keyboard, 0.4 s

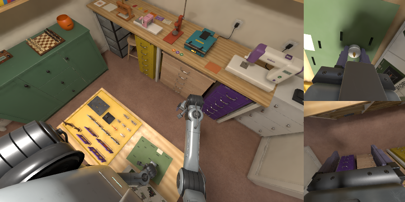R 223 744 237, 0 100 0, -78 0 63, 94. L -10 1022 -114, 0 100 0, -57 0 -82, 36. Base. Head 39 66. Camera 1054, 0 91 41, 100 0 0

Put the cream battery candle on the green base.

L> z16
